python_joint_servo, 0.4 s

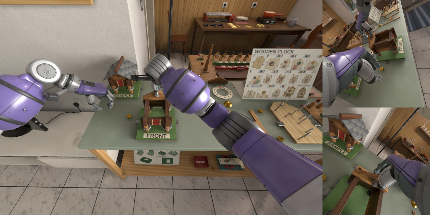R joints 76 6 -52 83 15 -90 51, 597 20 161, 2 -1 -100, 100 -3 2, 11, tips 14 34 124, 23 59 125, 6 60 125, -10 43 56. L joints 61 55 -32 97 85 -74 -36, 501 247 166, 0 0 -100, -50 87 0, 23, tips 15 -28 124, 24 -66 125, 6 -66 125, -10 -40 66. Torso joints 466. Base. Head 0 48. Camera 149 0 552, 67 0 -74, 0 -100 0
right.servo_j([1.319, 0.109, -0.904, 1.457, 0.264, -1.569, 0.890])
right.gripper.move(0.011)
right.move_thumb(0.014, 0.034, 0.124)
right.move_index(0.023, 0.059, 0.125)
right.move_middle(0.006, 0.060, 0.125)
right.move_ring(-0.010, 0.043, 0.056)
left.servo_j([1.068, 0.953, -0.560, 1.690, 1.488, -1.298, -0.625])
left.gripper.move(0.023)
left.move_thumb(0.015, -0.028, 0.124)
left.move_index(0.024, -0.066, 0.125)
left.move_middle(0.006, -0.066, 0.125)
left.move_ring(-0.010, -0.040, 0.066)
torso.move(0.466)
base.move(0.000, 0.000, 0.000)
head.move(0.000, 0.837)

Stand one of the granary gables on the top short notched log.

right.servo_j([1.319, 0.109, -0.904, 1.457, 0.264, -1.568, 0.890])
right.gripper.move(0.016)
right.move_thumb(0.014, 0.031, 0.124)
right.move_index(0.023, 0.061, 0.125)
right.move_middle(0.006, 0.062, 0.126)
left.move_thumb(0.014, -0.027, 0.124)
